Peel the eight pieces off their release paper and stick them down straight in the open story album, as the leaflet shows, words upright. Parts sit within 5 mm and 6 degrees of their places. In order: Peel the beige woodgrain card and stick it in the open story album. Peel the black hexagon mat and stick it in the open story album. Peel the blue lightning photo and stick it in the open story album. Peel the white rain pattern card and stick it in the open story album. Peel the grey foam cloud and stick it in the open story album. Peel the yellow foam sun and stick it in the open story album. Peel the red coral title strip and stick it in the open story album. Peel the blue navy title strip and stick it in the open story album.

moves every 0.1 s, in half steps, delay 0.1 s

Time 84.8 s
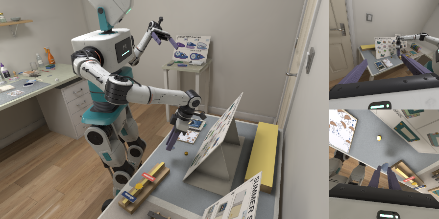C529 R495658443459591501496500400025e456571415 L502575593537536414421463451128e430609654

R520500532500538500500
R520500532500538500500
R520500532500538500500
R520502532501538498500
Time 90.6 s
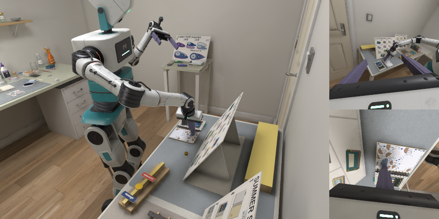C529 R529672493518592536410500544000e464581426 L502575593537536414421463451128e430609654

R493502484
R495512488
R498514496
R500510500
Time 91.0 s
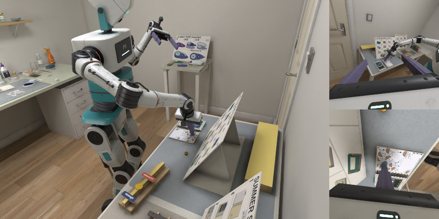C529 R528673490518592536410500544000e462580423 L502575593537535414421463451128e430609654

R500504500
R497494497
R495486493
R495490488
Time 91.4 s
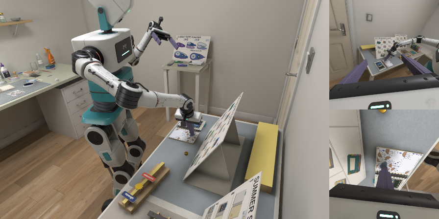C529 R528672490518592536410500544000e462580423 L502575593537536414421463451128e430609654

R494502485
R495512491
R497514497
R500510500
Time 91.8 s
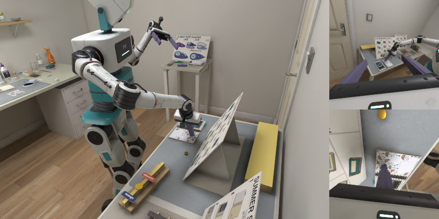C529 R527673487518592536410500544000e460580421 L502575593537535414421463451128e430609654

hold
hold
R500482497499502502500
R495456491496502502540
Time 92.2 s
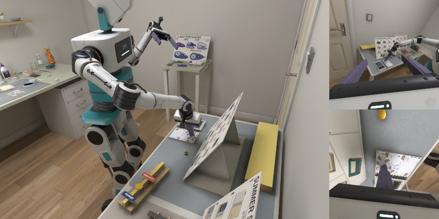C529 R527673487518592536410500544000e460580421 L502575593537535414421463451128e430609654

R481436469492502504540e486450473
R462436445488504505540e472444461
R449454424486504507540e456458456
R442474410485504508540e445470454
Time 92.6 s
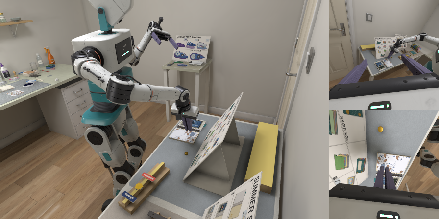C529 R521660479516594529411501546017e457571416 L502575593537535414421463451128e430609654

R437486404485504508500e444474458
R434494404484504510500e441478462
R436496405484504510500e440484466
R437498404483504512500e443486471
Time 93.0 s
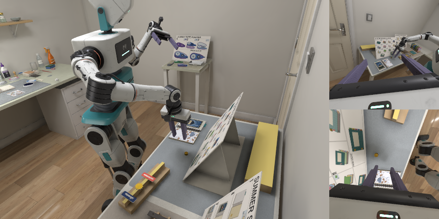C529 R507657458511598518413501549046e444566406 L502575593537535414421463451128e430609654

R435500402484506513500e445488475
R435496402483506512500
R434496404483504512500
R436496405484504510500
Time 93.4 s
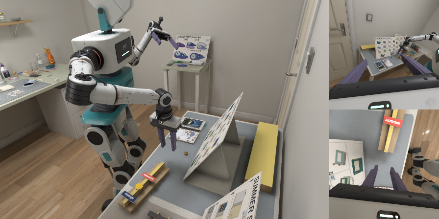C529 R493657437504600505415501553046e430563401 L502575593537535414421463451128e430609654

R436498405484506510500
R437496404485506511500
R436496405485504511500
R436496405484504510500
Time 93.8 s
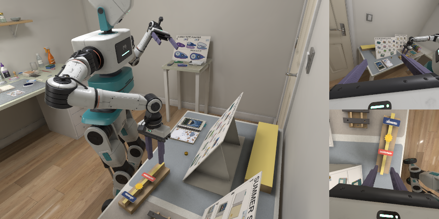C529 R479656416496600495417500556046e416563397 L502575593537535414421463451128e430609654

R439496411485504511500
R444496417487504510500
R455496435489504507500
R470498455
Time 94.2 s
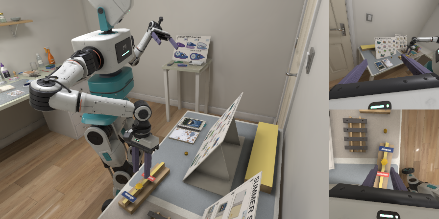C529 R466655397489598485419500558046e404563397 L502575593537535414421463451128e430609654

R486498476497502503500
hold
R500500500
hold
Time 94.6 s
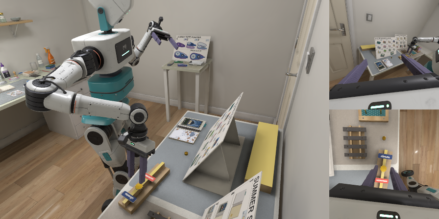C529 R463655393487598484419500559046e401564397 L502575593537535414421463451128e430609654

R500504500
R502522501
R502540501498498499500
R500546500e517500498
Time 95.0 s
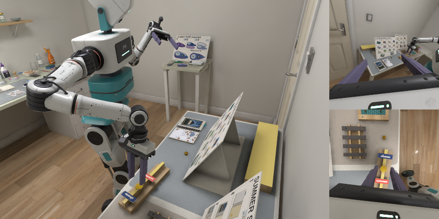C529 R463658393488598483419500559046e402564397 L502575593537535414421463451128e430609654

R498540499e518498497
R500530500
R502522501
R500512500
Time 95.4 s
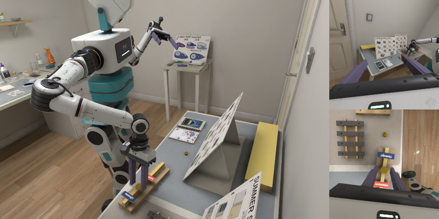C529 R463666393488598483419500558046e405564397 L502575593537536414421463451128e430609654

hold
R500498500
R500498500500500500483
hold
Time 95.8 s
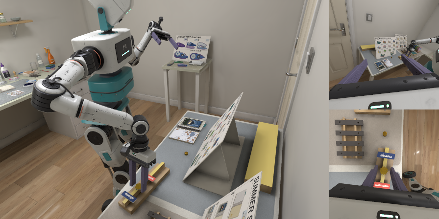C529 R463667393488598483419500558046e406564397 L502575593537536414421463451128e430609654

hold
hold
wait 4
R500498500
R500492500
